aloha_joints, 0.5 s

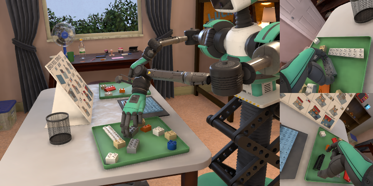R joints 117 100 -109 131 55 -69 60, 447 -397 77, -2 0 -100, 92 -39 -2, 48, tips 15 3 125, 15 89 126, 6 43 74, -10 40 65, -21 39 59. L joints 91 19 -88 79 45 -100 109, 617 87 27, 0 0 -100, -64 -77 0, 63, tips 15 -8 124, 24 -85 125, 6 -85 125, -10 -40 66, -21 -39 60. Torso joints 172. Base. Camera 830 966 459, -26 -92 -30, -96 29 -4
[1.593, 0.327, -1.531, 1.387, 0.782, -1.743, 1.902, 0.65, 0.015, -0.008, 0.124, 0.024, -0.085, 0.125, 0.006, -0.085, 0.125, -0.010, -0.040, 0.066, -0.021, -0.039, 0.060, 2.050, 1.748, -1.900, 2.279, 0.952, -1.197, 1.049, 0.50, 0.015, 0.003, 0.125, 0.015, 0.089, 0.126, 0.006, 0.043, 0.074, -0.010, 0.040, 0.065, -0.021, 0.039, 0.059, 0.172, 0.000, 0.000, 0.000]

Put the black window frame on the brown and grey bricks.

[1.609, 0.329, -1.528, 1.395, 0.794, -1.753, 1.896, 0.45, 0.018, -0.046, 0.116, 0.022, -0.066, 0.123, 0.006, -0.067, 0.122, -0.010, -0.040, 0.064, -0.021, -0.039, 0.057, 2.037, 1.747, -1.910, 2.275, 0.935, -1.179, 1.059, 0.52, 0.015, 0.002, 0.124, 0.016, 0.092, 0.125, 0.006, 0.043, 0.074, -0.010, 0.041, 0.067, -0.021, 0.039, 0.059, 0.172, 0.000, 0.000, 0.000]
